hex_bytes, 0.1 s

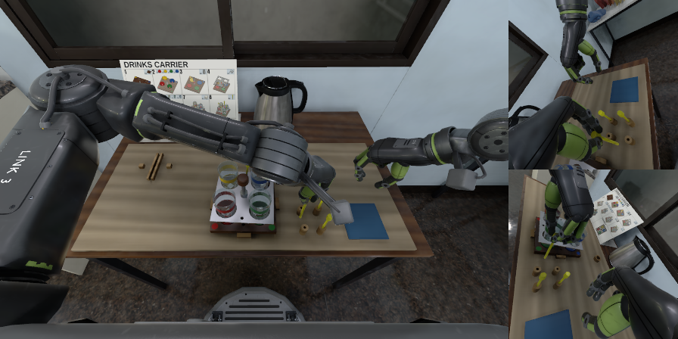R 279 397 283, 0 100 0, -75 0 66, 26, tips 15 26 124, 24 67 125, 6 67 125, -10 40 66, -21 39 59. L 123 396 234, -1 100 1, -80 0 -60, 5, tips 15 -36 124, 23 -54 125, 6 -59 125, -10 -42 58, -22 -41 53. Base. Head 0 52. Camera 586, 0 78 62, 100 0 0

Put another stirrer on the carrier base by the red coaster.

8948CA8477F98066C8BB68008008008008008008008008008008008008008008007438407E980C7F794AFFF800800800800800800800800800800800800800800800800800800800800
